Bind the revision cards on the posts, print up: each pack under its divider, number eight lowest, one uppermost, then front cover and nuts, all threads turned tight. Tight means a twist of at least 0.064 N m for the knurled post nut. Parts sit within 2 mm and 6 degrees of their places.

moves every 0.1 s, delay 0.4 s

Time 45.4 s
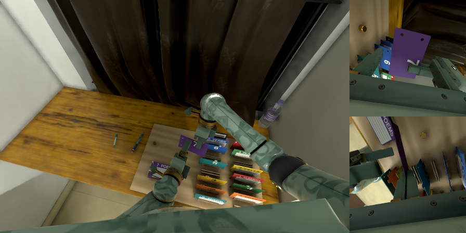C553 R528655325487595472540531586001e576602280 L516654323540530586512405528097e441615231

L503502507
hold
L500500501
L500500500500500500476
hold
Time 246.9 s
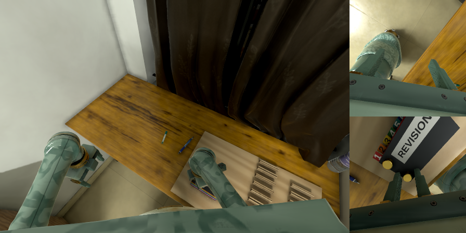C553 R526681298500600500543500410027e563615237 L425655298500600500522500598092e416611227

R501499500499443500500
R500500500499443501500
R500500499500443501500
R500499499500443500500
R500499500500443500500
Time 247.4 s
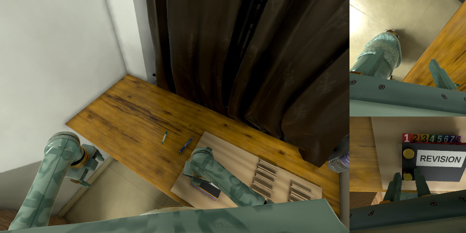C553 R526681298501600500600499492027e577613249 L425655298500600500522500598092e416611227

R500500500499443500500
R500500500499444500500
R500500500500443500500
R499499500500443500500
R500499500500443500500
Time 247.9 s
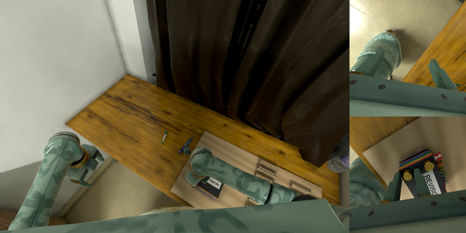C553 R526681298500600500556500583027e585609260 L425655298500600500522500598092e416611226

R500499500500443500500
R500500500500443500500
R499500499500443500500
R500499499499443500500
R500499500499443500500
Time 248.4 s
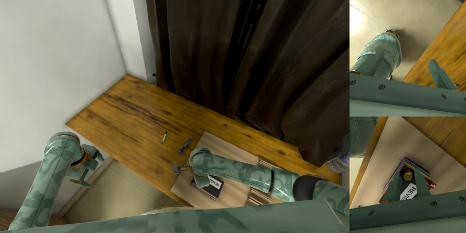C553 R526680298500600500455500589027e589603271 L425655298500600500522500598092e416611226

R500500500500443501500
R500500500500443501500
R500499500500443500500
R500499500500443500500
R500499499500449500500
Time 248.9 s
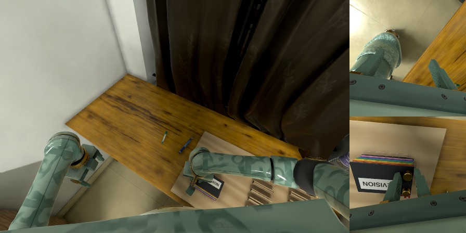C553 R526681298500600500400500504027e590598280 L425655298500600500522500598092e416611226

R500500499500461500500
R500500500500475500500
R500499500500489500500
hold
hold
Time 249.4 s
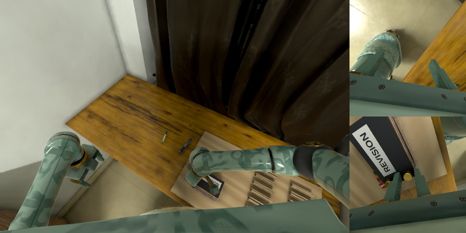C553 R526680298500600500438500421027e589593286 L425655298500600500522500598092e416611226

hold
R500500500500500500485
hold
hold
hold
R500500499500507500500
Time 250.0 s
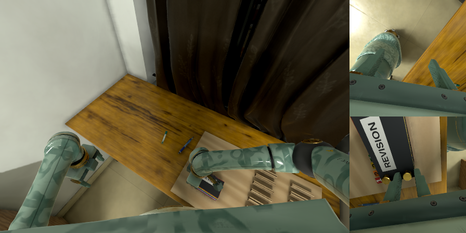C553 R526680298500600500447500415017e589592287 L425655298500600500522500598092e416611226

R500500499500518500500
R500500499500532500500
R500500500500545500500
R500500500500554500500
R500500500500557500500
R500500500500557500500
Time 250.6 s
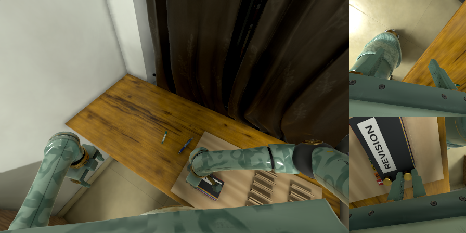C553 R526680298500600500432500427017e589594285 L425655298500600500522500598092e416611226

R500500500500557500500
R500500500500557500500
R500500500500557500500
R500500500500557500500
R501500500500557500500
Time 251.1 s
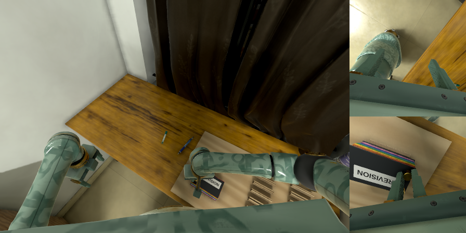C553 R526680298500600500402500518017e590599278 L425655298500600500522500598092e416611226

R501500500500557500500
R501501499500557500500
R501501499500557500500
R501501499500556500500
R501501499500556500500
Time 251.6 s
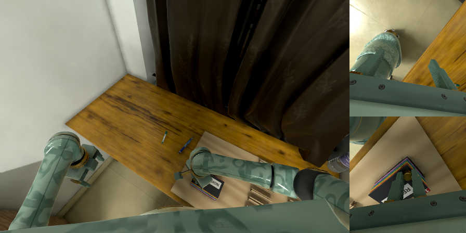C553 R526680298500600500468500595017e589604270 L425655298500600500522500598092e416611226

R501501499499557500500
R501501499499557500500
R501501499500557500500
R501501499500557500500
R501501499500557500500
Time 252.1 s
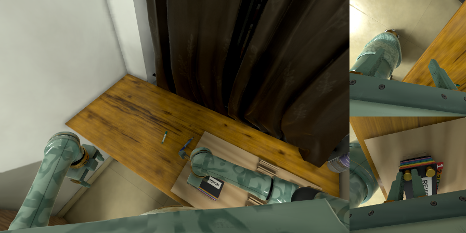C553 R526680298500600500566500575017e585609259 L425655298500600500522500598092e416611226

R501501499500557500500
R501501500500557500500
R501501500500557500500
R501501500500557500500e473503479
R501501500500550500500
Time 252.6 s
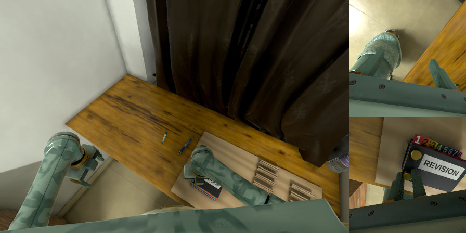C553 R526681298500600500598500478017e575614246 L425655298500600500522500598092e416611226

R501501500500539500500
R501501500500525500500
R501501500500511500500
hold
hold
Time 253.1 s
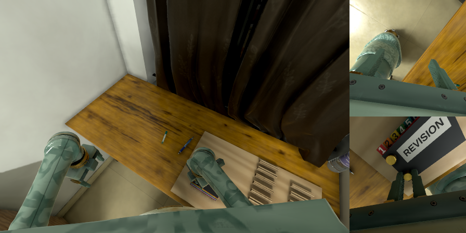C553 R526681298500600500536500407017e562615235 L425655298500600500522500598092e416611227

R501501500500499499510
hold
hold
hold
R499499500500493500500
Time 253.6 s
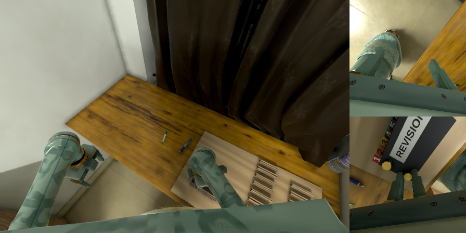C553 R526681298499600500520500402017e560615234 L425655298500600500522500598092e416611227

R499499500500482500500e513500507
R499499501500468500500
R500500501500454500500
R500500500500446501500e530498521
R500499499500444501500
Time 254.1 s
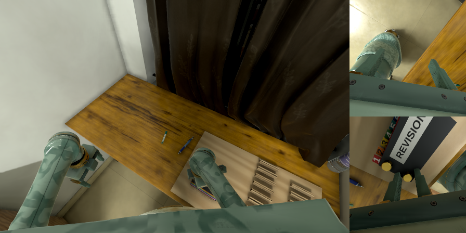C553 R526681298500600500528500404027e562615236 L425655298500600500522500598092e416611227

R500499499499443500500
R500500500499443500500
R500500500500443500500
R500500500500443500500
R500499499500443500500
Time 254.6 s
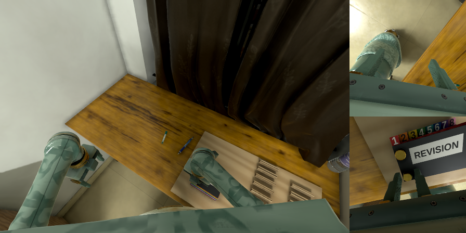C553 R526681298500600501593500462027e576614246 L425655298500600500522500598092e416611226

R500499500499444500500
R500500500499444500500
R500500500500443500500
R500499500500443500500
R500499500500443500500
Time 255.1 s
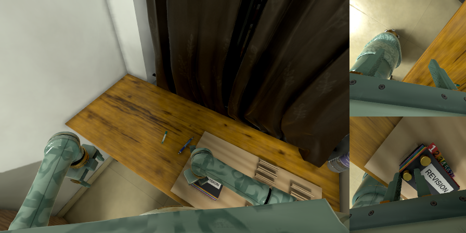C553 R526681298500600501578499563027e584609259 L425655298500600500522500598092e416611226

R500500499499443500500
R500500499499443500500
R500499500500443500500
R499499500500443501500
R500500500500443501500
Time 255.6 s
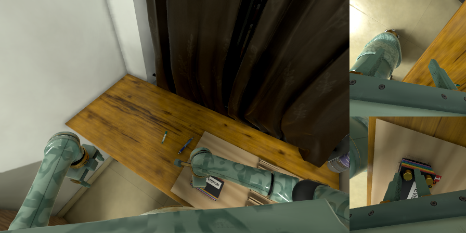C553 R526681298500600500484500599027e589604269 L425655298500600500522500598092e416611226

R500500500500443500500
R500499500500443500500
R500499499500443500500
R500500499500443500500
R500500500500443500500
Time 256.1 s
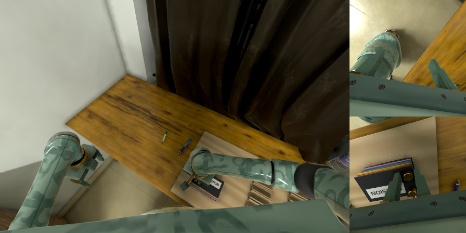C553 R526681298500600500406500534027e590599278 L425655298500600500522500598092e416611226

R500499500500450500500
R500499500500461500500
R499500500499475500500
R500500500499489500500
R500499499500497500473
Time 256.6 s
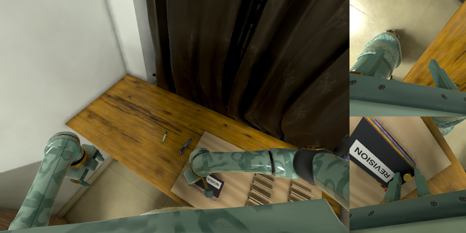C553 R526681298500600500424501435027e589593286 L425655298500600500522500598092e416611226

hold
hold
hold
hold
hold
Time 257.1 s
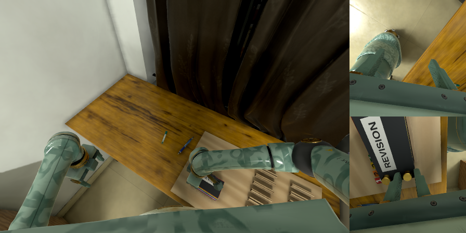C553 R526680298500600500448500415017e589592287 L425655298500600500522500598092e416611226

R500500500500512500500
R500500500500525500500
R500500500500539500500
R500500500500550500500
R500500500500555500500
R500500500500556500500
R500500500500556500500
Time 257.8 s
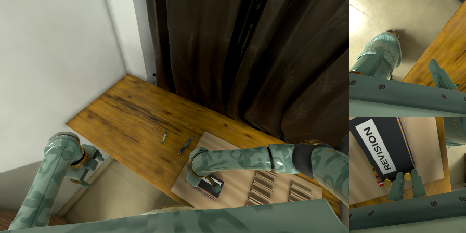C553 R525680298500600500428500431017e589594285 L425655298500600500522500598092e416611227

R501500500500556500500
R501500500500555500500
R501500500500555500500
R500500500500556500500
R500500500500556500500
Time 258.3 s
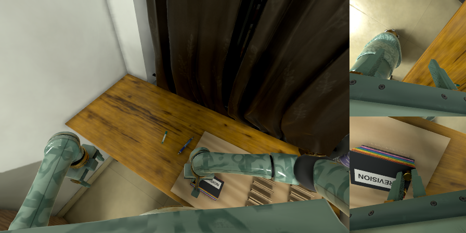C553 R525681298500600500403500525017e590599278 L425655298500600500522500598092e416611227

R501500499500556500500
R501500499500556500500
R501500500500556500500
R501500500499556500500
R501500500499555500500
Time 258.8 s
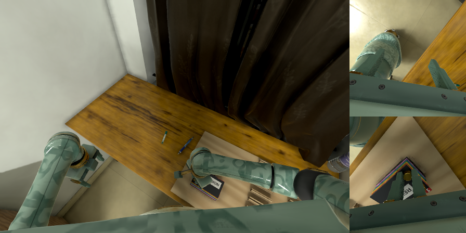C553 R526681298500600500472500596017e589604269 L425655298500600500522500598092e416611226

R501500499500555500500
R501500499500556500500
R501500499500556500500
R500500500500556500500
R500500501500556500500
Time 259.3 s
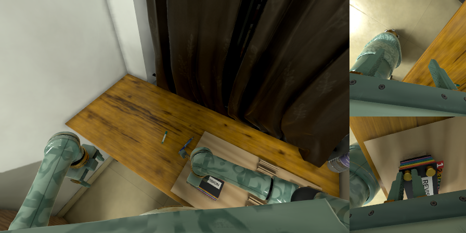C553 R526681298500600500568500573017e585609259 L425655298500600500522500598092e416611226

R501500501500557500500
R501500500500555500500
R501500499500545500500
R501500500501532500500e487502489
R501500500501517499500
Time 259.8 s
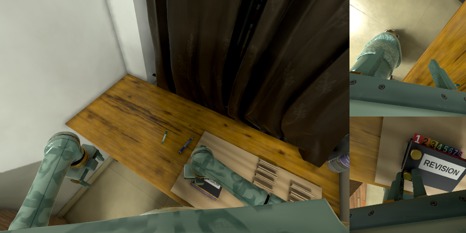C553 R526681298500600500598500478017e576614247 L425655298500600500522500598092e416611227

R501500500500506500500
hold
hold
R501500499500499499513
hold
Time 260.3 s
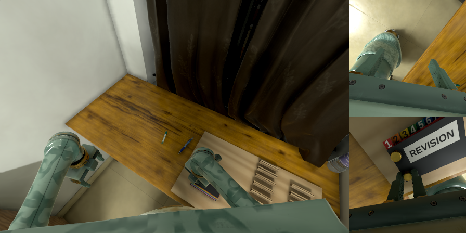C553 R526681298500600500568500426017e569615241 L425655298500600500522500598092e416611226

R499500500
hold
R499498500
R500491500
R501483500
